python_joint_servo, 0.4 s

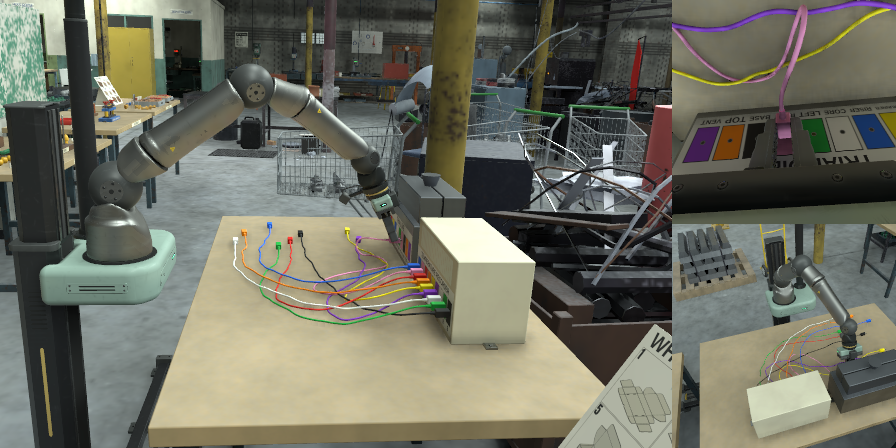R joints -4 48 18 81 -33 35 38, 714 158 68, 38 0 -92, 0 100 0, 14. Torso joints 536. Base. Camera 408 -1395 533, 9 96 -27, 100 -9 3
arm.servo_j([-0.065, 0.832, 0.313, 1.412, -0.581, 0.608, 0.668])
arm.gripper.move(0.014)
torso.move(0.536)
base.move(0.000, 0.000, 0.000)

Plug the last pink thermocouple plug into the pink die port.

arm.servo_j([-0.062, 0.870, 0.322, 1.340, -0.574, 0.639, 0.638])
arm.gripper.move(0.000)
